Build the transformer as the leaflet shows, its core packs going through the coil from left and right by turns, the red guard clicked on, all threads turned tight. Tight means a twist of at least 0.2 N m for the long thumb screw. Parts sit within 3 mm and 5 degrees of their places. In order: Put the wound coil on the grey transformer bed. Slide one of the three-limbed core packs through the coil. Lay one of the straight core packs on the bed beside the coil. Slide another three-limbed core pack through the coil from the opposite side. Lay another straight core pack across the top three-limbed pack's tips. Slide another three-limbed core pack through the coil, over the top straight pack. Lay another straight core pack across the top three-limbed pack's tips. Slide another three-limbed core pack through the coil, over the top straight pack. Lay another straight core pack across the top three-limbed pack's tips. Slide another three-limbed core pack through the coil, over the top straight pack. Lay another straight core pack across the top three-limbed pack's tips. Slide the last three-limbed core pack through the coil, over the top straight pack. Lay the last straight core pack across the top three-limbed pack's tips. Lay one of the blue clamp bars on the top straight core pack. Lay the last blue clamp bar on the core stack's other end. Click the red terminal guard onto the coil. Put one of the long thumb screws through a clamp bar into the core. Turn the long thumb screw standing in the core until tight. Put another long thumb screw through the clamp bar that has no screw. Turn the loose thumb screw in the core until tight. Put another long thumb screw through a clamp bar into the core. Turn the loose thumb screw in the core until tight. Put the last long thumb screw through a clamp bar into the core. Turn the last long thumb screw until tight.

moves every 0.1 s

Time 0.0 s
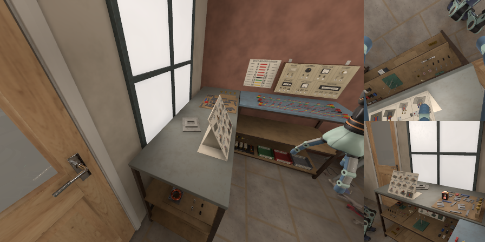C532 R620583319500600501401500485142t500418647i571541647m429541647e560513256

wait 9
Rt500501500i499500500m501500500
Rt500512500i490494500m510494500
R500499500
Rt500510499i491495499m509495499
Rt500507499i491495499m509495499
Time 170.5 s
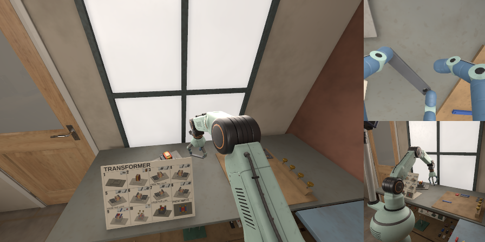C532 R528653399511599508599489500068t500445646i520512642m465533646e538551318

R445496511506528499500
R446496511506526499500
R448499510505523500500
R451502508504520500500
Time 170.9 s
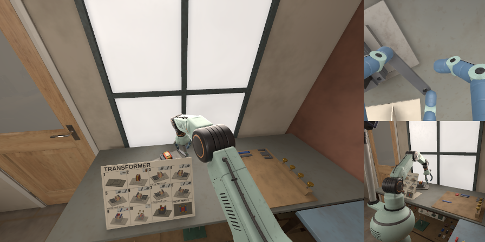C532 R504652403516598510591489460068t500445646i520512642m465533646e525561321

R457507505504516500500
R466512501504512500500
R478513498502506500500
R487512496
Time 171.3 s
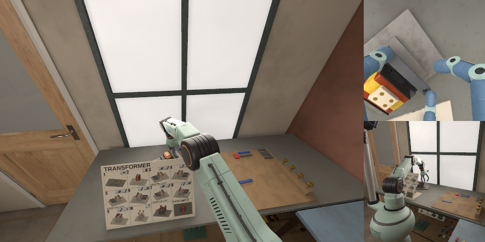C532 R489657403518598511582491444068t500445646i520512642m465533646e516572322

R493508497
hold
hold
hold
hold
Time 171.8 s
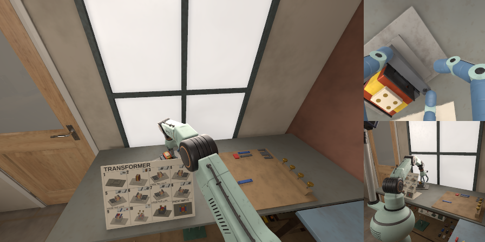C532 R487659403518598511582491444068t500445646i520512642m465533646e514573322

R500500500500501500500
R500500499
R499501499501502499500
R499501498
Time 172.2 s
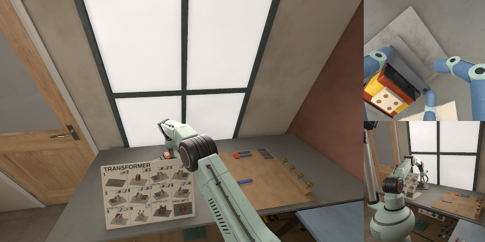C532 R487659402519597512581491442068t500445646i520512642m465533646e514573322

R498501498501502499500
R498500498
hold
R499500499
hold
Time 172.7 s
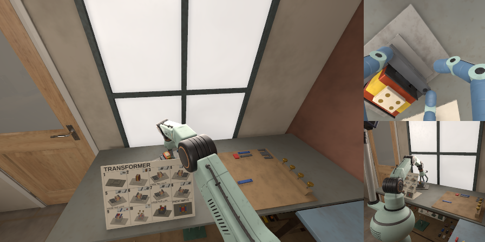C532 R486659402520597512580491441068t500445646i520512642m465533646e513572321

hold
hold
R500501500
R499501500
R499501499
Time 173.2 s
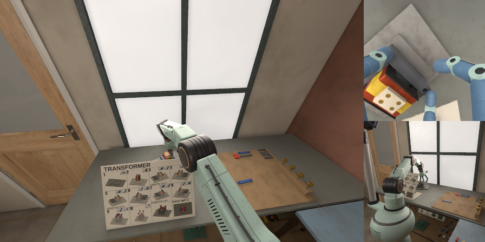C532 R486660402520597512580491441068t500445646i520512642m465533646e513573321

R499502499501499500500i501500501m515481496
Rt500511500i509505503m509485498
Rt500501501i523513505m495493501
Rt500494500i531518503m484499500
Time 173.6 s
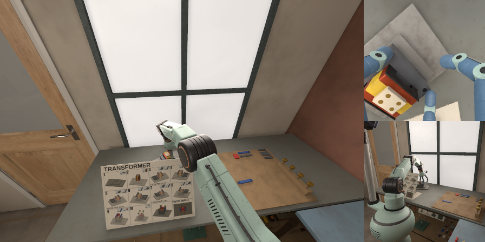C532 R486660401520597513580491441079t500444647i533519647m463532647e513572321

Rt500493500i526515501m482501500
Rt500492499m482502499
Rt500496500m488500499
Rm497498500
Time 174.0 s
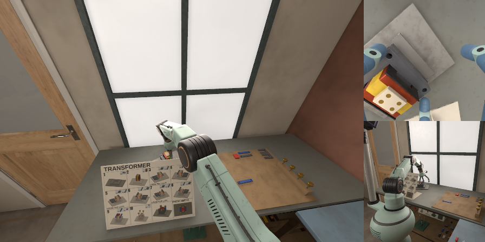C532 R486660401520597513580491441111t500437646i553531647m443532646e513572321

Rt500501500m501499500
Rm503499500
hold
R500498500
R500496500
R500493500
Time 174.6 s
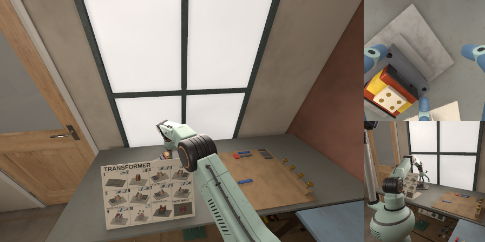C532 R486659401520597513580491441108t500438646i554531646m446531646e513571321

R500490500
R500488500
R500487500
R500492500
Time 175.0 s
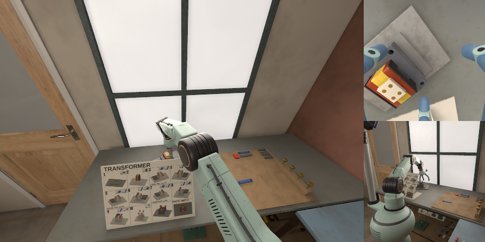C532 R486654401520597513580491441108t500438646i554531646m446531646e514569320

R500497500
hold
R500500500
R501499500
R504492500
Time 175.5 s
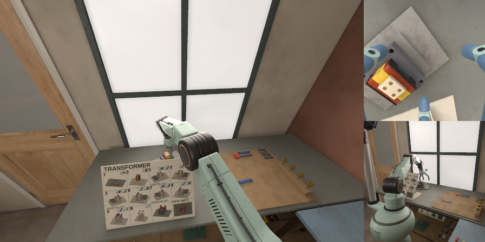C532 R486653401520597513580491441108t500438646i554531646m446531646e514569320

R508485501500501500500
R520485502
R533489503501501500500
R544495504502502501500
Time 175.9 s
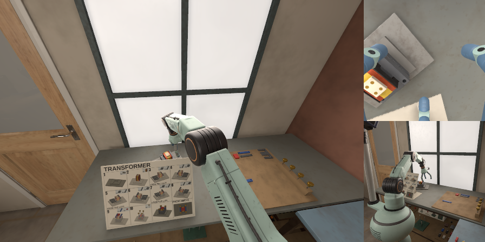C532 R495648402520597514580492440108t500438646i554531646m446531646e519562319

R550500505503502501500
R554503506503502500500
R555503506503503500500
R555503506504503500500
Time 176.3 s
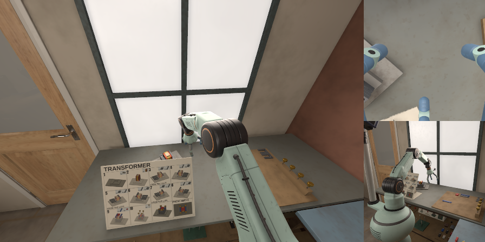C532 R521649406520596518577496436108t500438646i554531646m446531646e530554318

R555504506504503501500
R555504505504503501500
R555503506504503501500
R554504506504504501500
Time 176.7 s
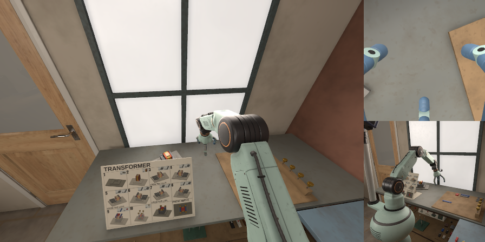C532 R545650409519596523574502433108t500438646i554531646m446531646e542550318

R555504505504504500500
R554503506504503500500
R554504506504503501500
R555504506504503501500
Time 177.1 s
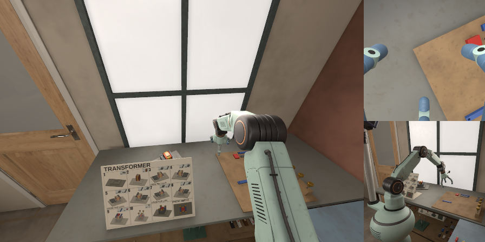C532 R566652412519594527571506430108t500438646i554531646m446531646e554550319

R555504506505503501500
R555504505505504501500
R554504505504504501500
R555503506504503501500
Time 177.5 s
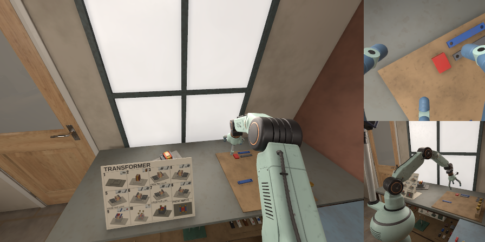C532 R594653416518593532566513426108t500438646i554531646m446531646e566553320

R555504506504503501500
R555504506504503501500
R554504506504503501500
R553504506504502501500
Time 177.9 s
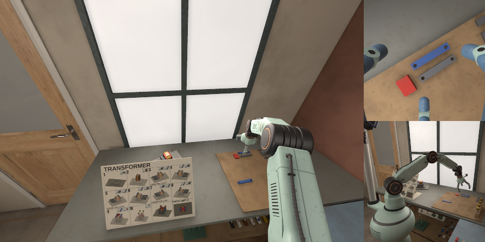C532 R618655419518591537563518424108t500438646i554531646m446531646e579560321

R549503506503502500500
R543503505503502500500
R535502504
R527502503502501500500
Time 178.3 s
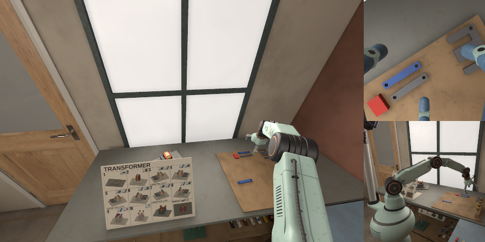C532 R634656421518590539561521424108t500438646i554531646m446531646e589570322

R519501502
R510501501
hold
hold
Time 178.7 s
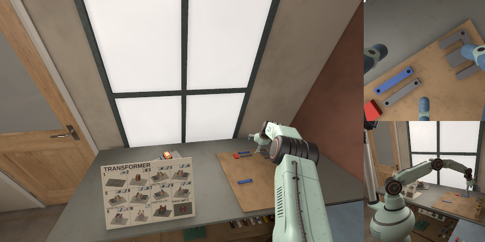C532 R639657422518590540561522423108t500438646i554531646m446531646e592574322

hold
R500500500
B500496500
B500489500
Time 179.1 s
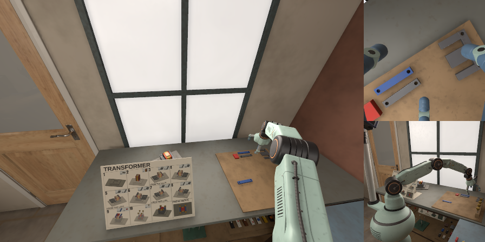C532 R640656422518590540561522424108t500438646i554531646m446531646e592573322

B500482500
B500476500
B500472500
B500469500
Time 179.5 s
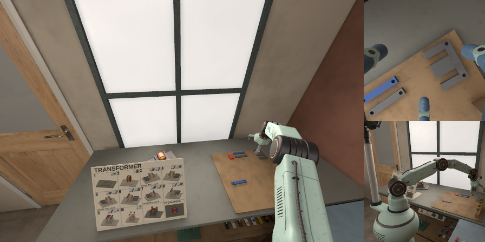C532 R639657422518590540561522423108t500438646i554531646m446531646e590573322

B500468500
B500468500
B500471500
B500476500
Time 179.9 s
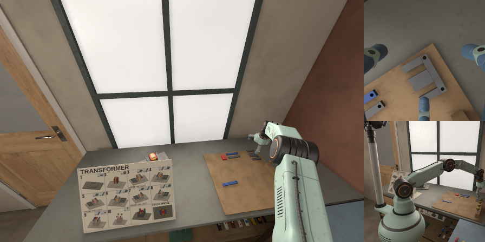C532 R639657422518590540561522423108t500438646i554531646m446531646e591573322

B500482500
B500489500
hold
hold
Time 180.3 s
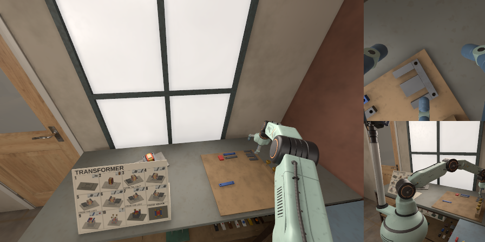C532 R639657422518590540561522424108t500438646i554531646m446531646e591573322

hold
hold
hold
R499509499
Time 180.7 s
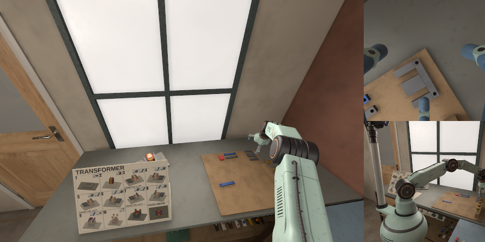C532 R639657422518590540561522423108t500438646i554531646m446531646e592573322

R497517498
R498520499
R499519500
R499516500
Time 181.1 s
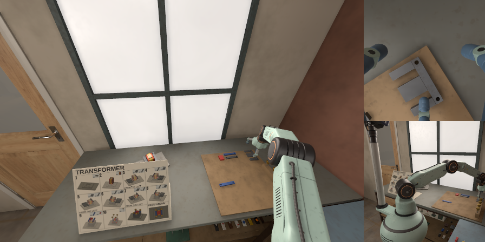C532 R639665421518590540561522423108t500438646i554531646m446531646e592576323

R500511499
R499505497
R498502494
R496500492
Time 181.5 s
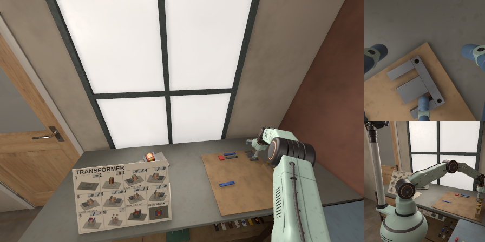C532 R638668420518590540561522423107t500438646i554531646m448529646e592576323

R495500490m499502500
R494500488m498502500
R494500486m498502500
R493500484m497502500
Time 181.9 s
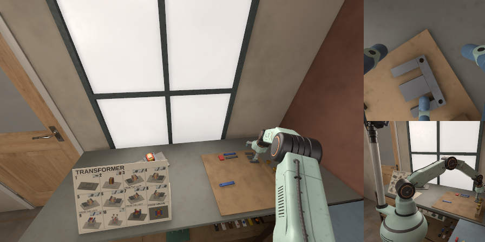C532 R635668414518590540561522424107t500438646i554531646m448530647e591569321

R492500483m497502500
R493500484
R494500486m497503500
R494500488
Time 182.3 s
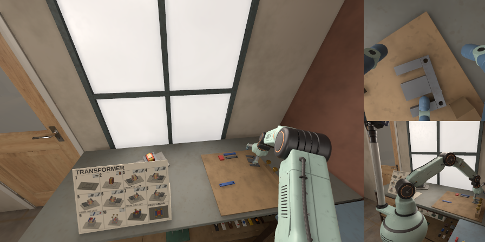C532 R633668407518590540560522423108t500438646i554531646m447531647e589562318

R495501490
R497501493
R498500495m497501500
R499499498
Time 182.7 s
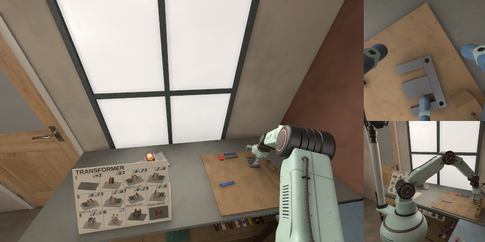C532 R631668404518590540561522423108t500438646i554531646m446532647e588559317

R500498501
R501497502
R501496501m500499499
R500494501m502499500
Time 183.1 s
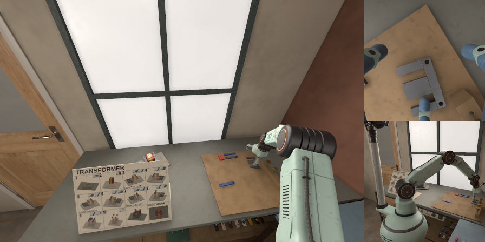C532 R632666405518590540560522423109t500438646i554531646m445532647e588559317

R500492500
R500489500
R500487500
R500486500
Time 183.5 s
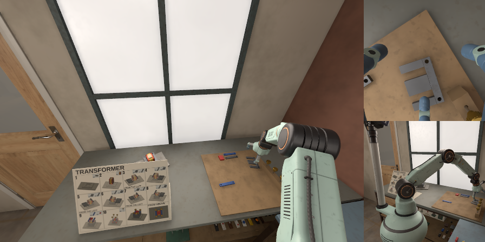C532 R631661405518590540560522423108t500438646i554531646m446531647e588556316

R500487500
R500492500
R500497500
hold
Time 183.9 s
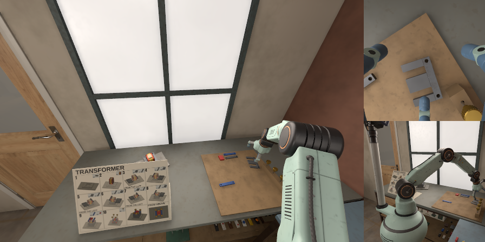C532 R631658405518590540561522423108t500438646i554531646m446531647e587554315

hold
R500492499
R501484498499501501500
R503483495493504501500
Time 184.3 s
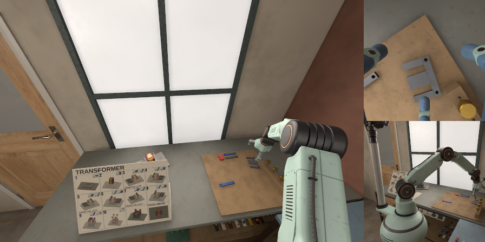C532 R632654404518591538559521422108t500438646i554531646m446531647e587553314

R505488492485508502500
R506497491481511502500
R507504490480512501500
R506510491482510500500
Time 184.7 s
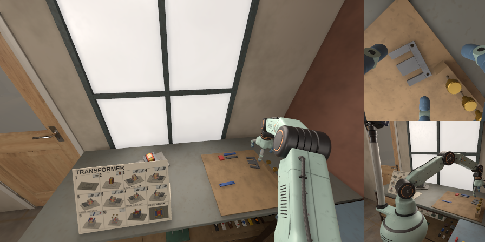C532 R634653399520598509546499411108t500438646i554531646m446531647e587560318

R504514493486508500500
R502516496492505500500
R500515499
R500509500
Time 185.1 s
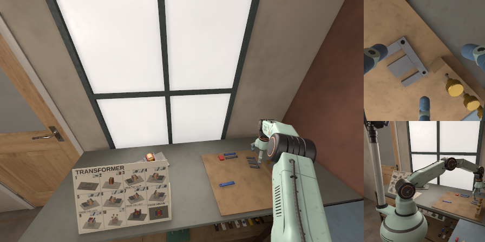C532 R635660397520598498541490409108t500438646i554531646m446531647e589571323

hold
R500500500
hold
R500501500
R499506500
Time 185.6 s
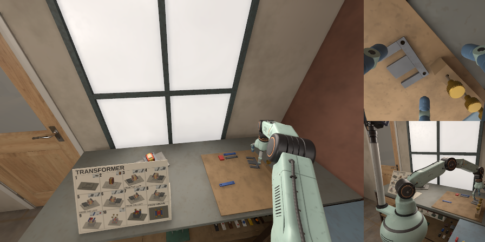C532 R635660397520598498541490409108t500438646i554531646m446531647e589572323

R499513500500500499500
R499518500
R499520500
R500518499
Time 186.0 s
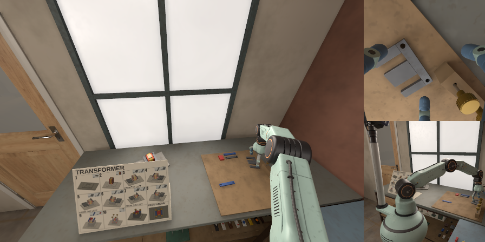C532 R635668397521598498541490409108t500438646i554531646m446531647e589575324

R500515500
R500511500
R500508500t500505500i495497500m504497500
R500504500t500512500i489494500m509494500
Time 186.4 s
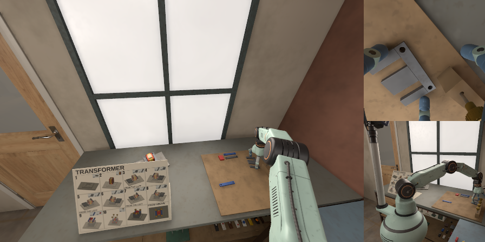C532 R635672397521598498541490409104t500440646i551530646m448531647e589578325

R500502500t500507500i489494500m509494499
Rt500497500i489494500m498500500
Ri490494500
Rt500500501i497498500m505497501
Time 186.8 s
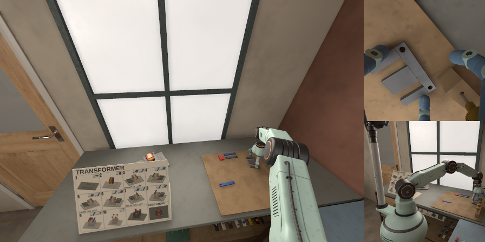C532 R635672397521598498541490409093t500440646i540523646m450529647e589578325

Rt500511500i491495498m515491499
Rt500511500i494496499
Rm512492499
Rt500507500i497498500m510491499
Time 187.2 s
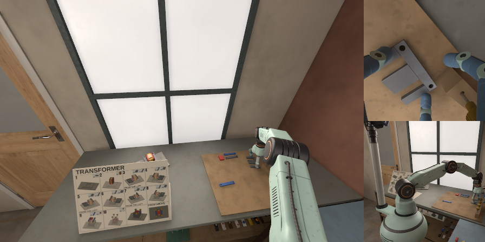C532 R635672398521598499541490409081t500445646i533519645m455529646e589577325

Rt500508500i497499500m511490499
Rt500509500i497498499m512489499
Rt500510500i496498499m514489499
Rt500511500i496498499m515488498
Rt500512500i496498499m515487498
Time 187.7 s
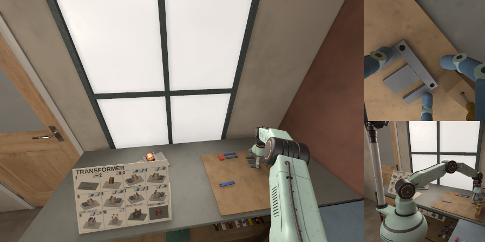C532 R635672398521598499541490409076t500445646i527516644m458530647e589577325

Rt500513499i496498499m515485497
Rt500514499i496498499m516484497
Rt500515499i496498499m517483497
Rt500516499i496498499m518482496
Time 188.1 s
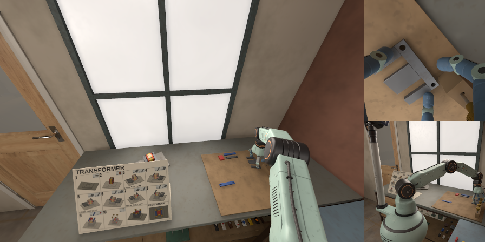C532 R635672398521598499541491409072t500446646i523514643m460532647e589577325

hold
hold
R500495499
R499488500
